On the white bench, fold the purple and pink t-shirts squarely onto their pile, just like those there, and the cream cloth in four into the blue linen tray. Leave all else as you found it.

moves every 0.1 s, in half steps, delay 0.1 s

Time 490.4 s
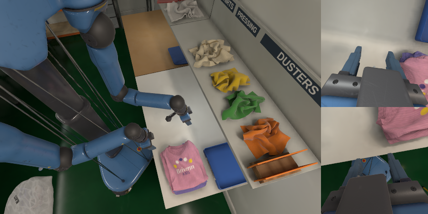C559 R478719320530595507524500403060e386668288 L531716356534594508524500403059e436669374

hold
hold
hold
hold
B497501505
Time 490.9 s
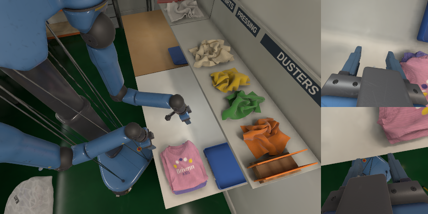C559 R478719321530595507524500403060e386668288 L531716357534594508524500403059e435668374

B492502515
B486504525
B481505535
B476506545
B472507553
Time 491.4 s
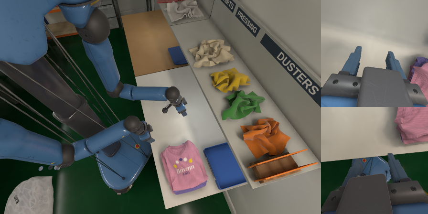C559 R475719334529595510533500405060e386668292 L525716374532594512533500406059e429668381

B468508560
B465508566
B462509571
B460509575
B458509577
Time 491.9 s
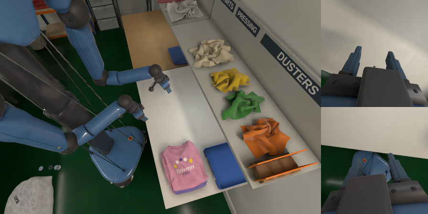C559 R461719368526595517555500416060e385668305 L498716420529594519556500417059e405668402

B458509578
B459510577
R499498498 B460509575
B462509572
B465508566
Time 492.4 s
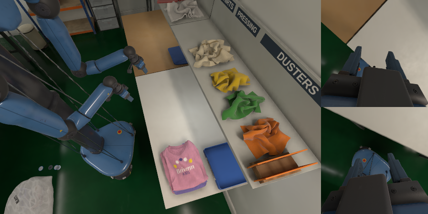C559 R435719401521595523575500434060e378668320 L458716461523594526576500435059e369668419

B468508560
B472507552
B477506544
B482505535
B487504526
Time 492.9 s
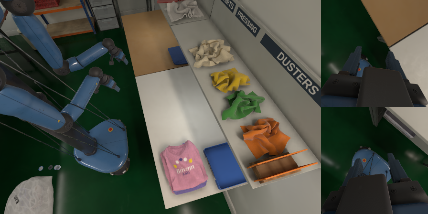C559 R407719422515595527588500453060e371668330 L415716485516594530589500454059e341668424

B492502515
hold
hold
R519490490502506499500 L519488488500506498500 B500500500
R536476480505512497497 L538474479503512495500
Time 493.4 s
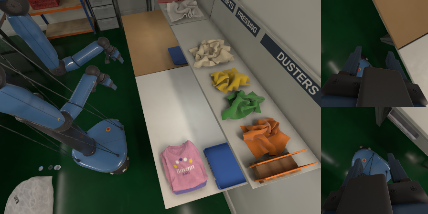C559 R402719424514595528590500457060e369668332 L408716488515594531590500457059e334668425

R551462467508518494500 L556460466504518493500
R565450461508524492500 L568450457504524491497
R574446459510526492500 L576446453505528489500
R576446461510526492500 L578446453505528489500
R577446464509526490497 L577446455505526489500
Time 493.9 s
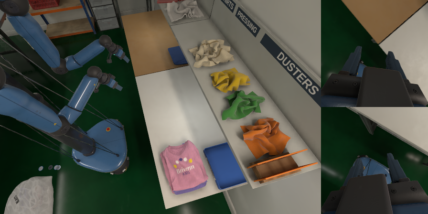C559 R419706414525591532579499439057e368669327 L426703477530591531579495439058e337669427

R577444465509526490495 L575446457505526489497
R576444467510526492500 L572444458505528489500
R576442469510526492500 L570442458505528489500
R576440469511522490500 L568442459505524487500
R577440472512520486500 L570442460506520485497
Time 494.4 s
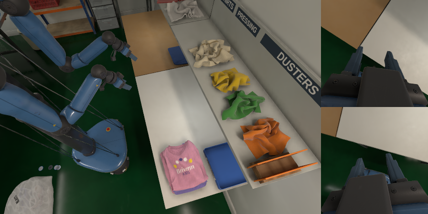C559 R441690404540586533562501422052e369669327 L446688465546585526560491421053e346668431

R577438474512518484500 L568440459506518485500
R577436474512516484496 L565440461504518483500
R579434474514516487500 L565440463505518481500
R578434478514516487495 L563440464507518481497
R577432480512516484500 L563438464507516481500
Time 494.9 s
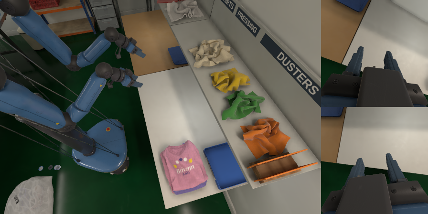C559 R462673397556575535549504413052e375668331 L464671453563575520543488411046e358667431

R579432481512516484500 L563438464506516483500
R579436481514516485500 L564440465506518483500
R581438483514516485500 L565442463507518481500
R582440485512514486500 L567442463504514483500
R583442488510512486500 L569444464504512483500
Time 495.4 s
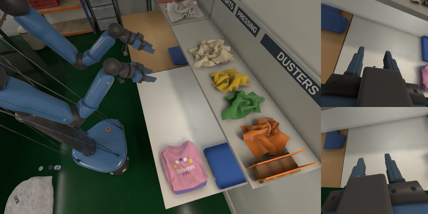C559 R485655391571562534536509407047e386666337 L482655443577562513526488404047e370664431

R585444490508510485497 L569446464504512484500
R584448492507508487497 L569448464503510486500
R580454493507508489497 L565452469503506486500
R571458495505508489500 L559460471503506488500
R554468497504506491500 L547468479502506492500
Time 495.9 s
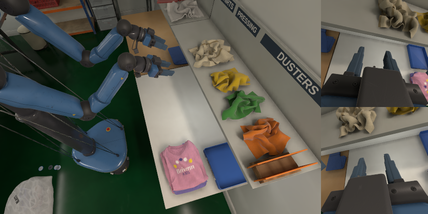C559 R508641388580551531529512405044e402660342 L501640433586551508516488402047e384657429

R537478499503504495500 L531476485500504494500
R518488500 L515486491499502496500
R502494500500500498500
hold
R498500500
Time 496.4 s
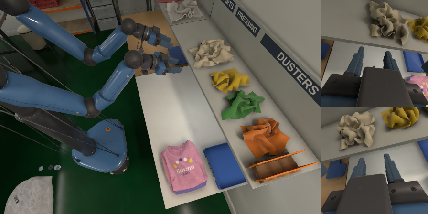C559 R515637388583547530527512405044e408656343 L507636430588547506513487402047e390653428

R502500500 L502500500502500500497
R512500509495496505500 L514500503502502507500
R524500518489494512500 L527500507503506513500
R541502527485490519500 L545502511507508522500
R551506535482488524500 L558504514507510531500
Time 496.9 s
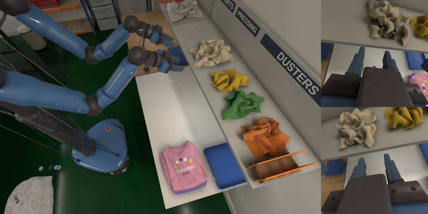C559 R519637391579554530530509405044e412654345 L511637431585553505511491401044e394651428

R555506534479486526500 L562504515508512533500
R554506532479486526500 L558504514509512531497
R549512527483490518500 L557510510504508524500
R546520524491496510500 L556518508503504513500
R542530521497498503500 L549530502503502505500
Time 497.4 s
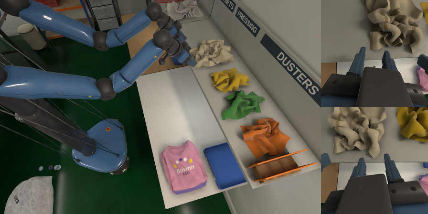C559 R534640400562574527539500408044e432634354 L529639434568573502503500400041e414630431

R535536517 L539538499
R526536511 L527538499
R517526506 L516530500
R507514504 L508516500
hold
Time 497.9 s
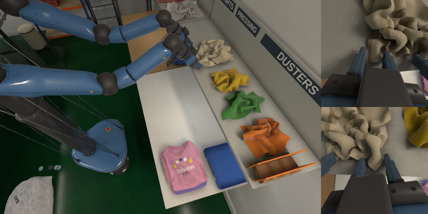C559 R542648403561575527540500408044e436628356 L537648434567574502503501400041e420621431

hold
hold
hold
hold
R500502500
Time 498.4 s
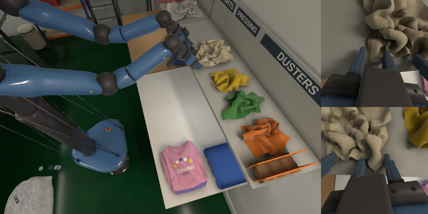C559 R542648403561574527540500408044e436628356 L537648434567574502503501400041e420620431

R500502500 L500502500
R500502500 L498504500
R498502500 L498504500
R498504500500500500493 L498506500500500500494
hold
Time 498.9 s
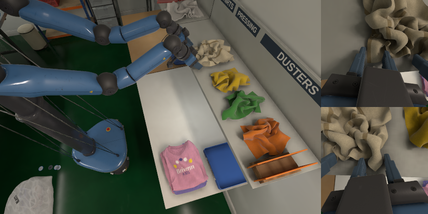C559 R542649403562574527540500408044e436628356 L538649434568574502503501400040e419621431

hold
hold
hold
hold
R500504500500500502494 L500506502500500502492
hold
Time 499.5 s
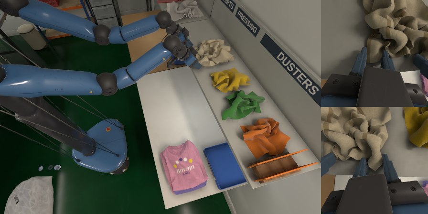C559 R542649403562574527540500408037e436628356 L537649434568573502503500400035e419621431

R502506500500500500497 L501506502
hold
R502506500500500502494 L501508502501500502495
hold
hold
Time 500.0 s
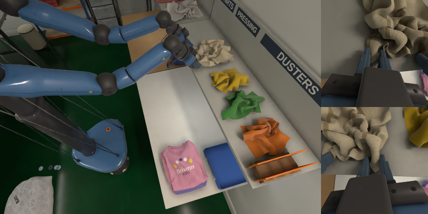C559 R542649403562574527540500408024e436628356 L537649434567574502503500400022e420620431

L501508502500500500500
R501506502500500500493 L501508502500500500494
hold
R502504500
hold
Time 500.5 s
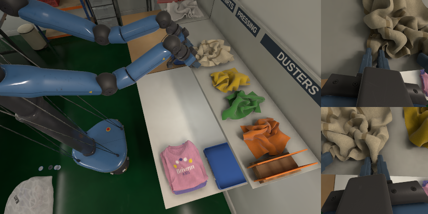C559 R542649403562574527540500408016e436628356 L537649434568574502503500400016e419621431

R502506500500500502495 L501508502500500502494
hold
hold
R501504502
R501504502500500500494 L501508502501500502494
R501504502500500500494 L501508502501500502494
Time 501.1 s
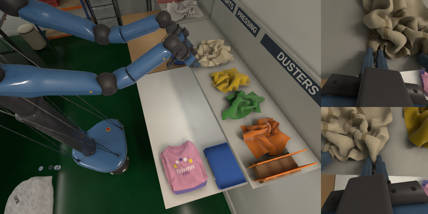C559 R542649403561574527540500408012e436628356 L537649434568574502503500400011e419621431

hold
L500508502500500500500
R501506502
hold
hold
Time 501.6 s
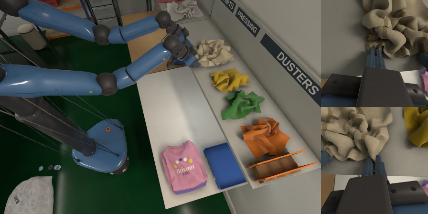C559 R542649403562574527540500408009e436628356 L537649434568573502503500400003e419621431

R501504502 L502510500
hold
L501508502
R501506502
hold
hold
R501504502
hold
R501506502
hold
L502506500
hold
R501504502 L502508500
hold
hold
R501506502
hold
hold
R501504502
hold
R501506502
hold
hold
R501504502
hold
hold
R501506502
hold
hold
hold
R501504502
hold
hold
R501506502
hold
hold
hold
R501504502
hold
hold
R501506502
hold
hold
R501504502
hold
R501506502
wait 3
R498490501 L495492503
R491474502 L488476507
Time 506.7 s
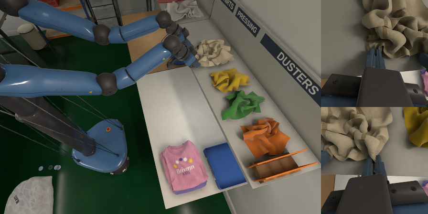C559 R542649403562574527540500408009e436628356 L537649434568574502503500400003e419621431

R481454501 L479456511
R469444499 L467446510
R464444495500500498500 L458446512500500498500
R461450492501500494500 L452450513501500496500
R459456492504500493500 L447454514500500494500
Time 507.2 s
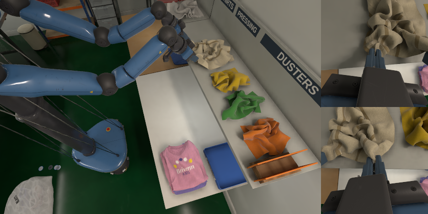C559 R536638403562574527540500408009e435629356 L530638437568574502503500400003e417625432

R456462493503500495500 L444462517500500492500
R454468493503500495500 L442468518500500492500
R453476490504500493500 L438476516500500494500
R450484487504500493500 L437486511500500494500
R446492486504500493500 L436492509500500492500
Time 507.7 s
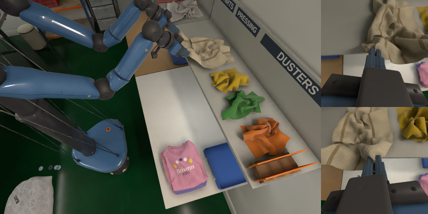C559 R525628401566569529540500408009e428637355 L516628441572569502503500400003e409636435

R444498486502500490500 L435496506500500492500
R441498487502500490500 L435500504500500490500
R439500487504500493500 L435500502502500490500
R438500485504500493500 L434500502502500492500
R440500485504500493500 L438500501500500492500
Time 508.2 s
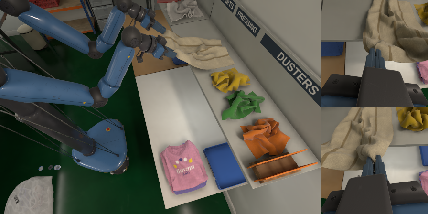C559 R507627397572562531540500408009e417648352 L497627444579562502503500400003e396648436

R445500488504500493500 L445500499500500492500
R457500489501500494500 L455500499
R471500493501500496500 L467500498501500496500
R486500497 L486500499
hold
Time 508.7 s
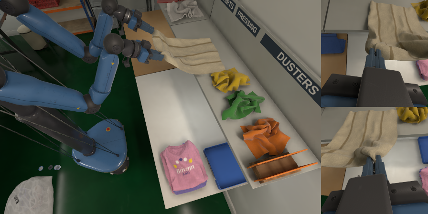C559 R494627394576556533540500408009e407656349 L483627444582557502503500400003e385656435

L502500500
hold
hold
hold
hold
